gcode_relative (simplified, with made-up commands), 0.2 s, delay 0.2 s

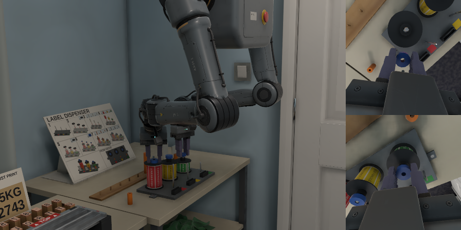R 311 -217 871, -1 0 -100, -34 -94 0, 29. L 279 45 922, 19 -27 -94, -83 -56 0, 29. Base. Camera -547 1247 1347, 52 -84 -18, -85 -52 -2

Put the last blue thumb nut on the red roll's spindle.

T1 G91 G1 X0.0 Y0.0 Z0.0 A0.0 B0.0 C0.0 S0.2
T2 G91 G1 X11.4 Y-15.5 Z18.0 A-0.3 B-0.6 C5.9 S0.0
